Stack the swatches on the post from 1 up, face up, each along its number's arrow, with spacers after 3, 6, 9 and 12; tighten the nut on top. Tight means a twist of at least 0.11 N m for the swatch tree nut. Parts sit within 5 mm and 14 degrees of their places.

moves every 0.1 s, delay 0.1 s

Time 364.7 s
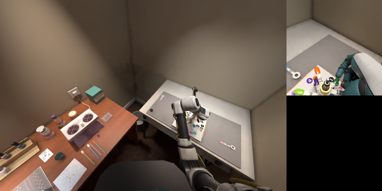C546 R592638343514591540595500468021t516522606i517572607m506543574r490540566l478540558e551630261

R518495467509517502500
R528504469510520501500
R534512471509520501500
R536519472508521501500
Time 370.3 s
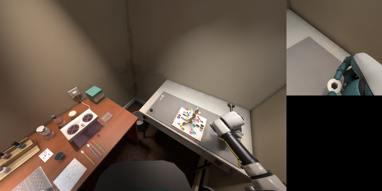C546 R637653323502595531596507472013t517527607i518566608m506544564r490541558l478541552e605607234

R482485519500479502500
R482485518500479503500
R482485518500479502500
R482486518500479502500
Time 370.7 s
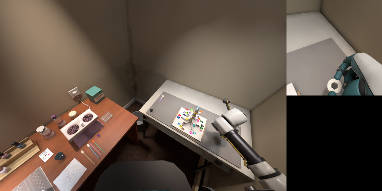C546 R630648330490595529599510500013t517527607i518566608m506544564r490541558l478541552e608603234

R482486518500479502500
R482486518500479502500
R482486517500479502500
R482486517501479502500
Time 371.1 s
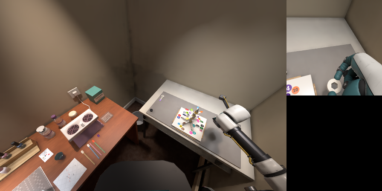C546 R623643336480595525595512527013t517527607i518566608m506544564r490541558l478541552e611599235

R482486516501478501500
R481486515502478501500
R481487514501479502500
R481487513502479502500
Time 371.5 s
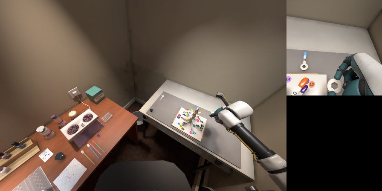C546 R617639341473594520585514550013t517527607i518566608m506544564r490541558l478541552e614595237

R482487513502479502500
R482488511502479501500
R482488510502479501500
R482489509502479502500
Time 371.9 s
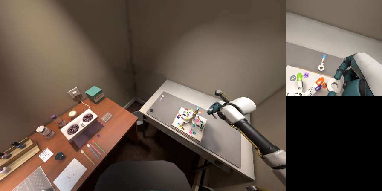C546 R609634346466593513565514574013t517527607i518566608m506544564r490541558l478541552e615593239

R482489508503479502500
R483491506503479502500
R483492504504479501500
R484494503504479501500
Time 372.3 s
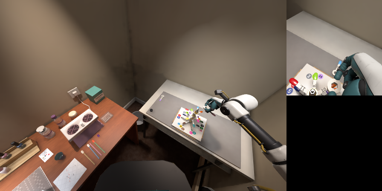C546 R602631348461592505542512590013t517527607i518566608m506544564r490541558l478541552e616591242

R484495503505479502500
R484498502505479502500
R485500501505480502500
R486503500505480501500
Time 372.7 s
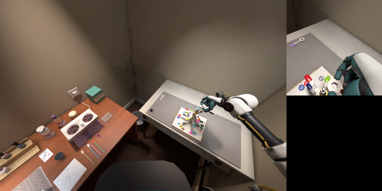C546 R597630349459591500515507599013t517527607i518566608m506544564r490541558l478541552e616590243

R489504499505482501500
R491504499504485501500
R495502499503490501500
hold
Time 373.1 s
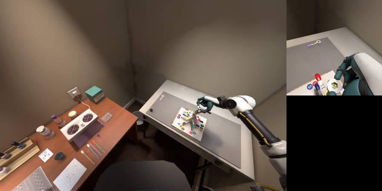C546 R593632348458591496493501600013t517527607i518566608m506544564r490541558l478541552e615592245

hold
hold
R498503499498500499500
R498508498496499498500
R498512499
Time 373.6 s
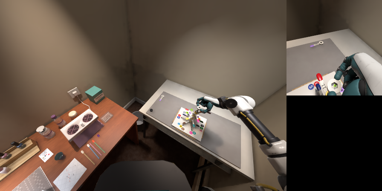C546 R593632348458591495491501600013t517527607i518566608m506544564r490541558l478541552e614593246

R498512499
R498511500
R499510499
R499511499
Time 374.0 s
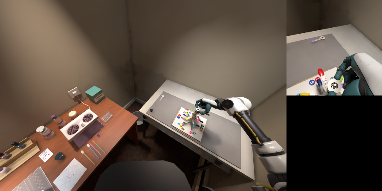C546 R593637348459591492490504599013t517527607i518566608m506544564r490541558l478541552e611598247

R499512499i500497499
R498509500t500501500i500499500
R498504500t500499500i500501500
Rt500496500i500503500
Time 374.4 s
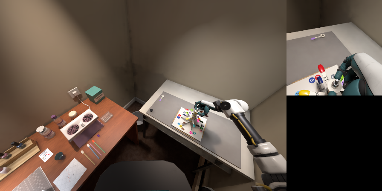C546 R593642348459591492490504599013t517527606i518566608m506544564r490541558l478541552e609601247

Rt500494501i500505499
Rt499494501i499506499m500499504r500500503l500499502
Rt499498500i499503500m500500506r500500504l501498503
Rm500500506r500499503l500499505
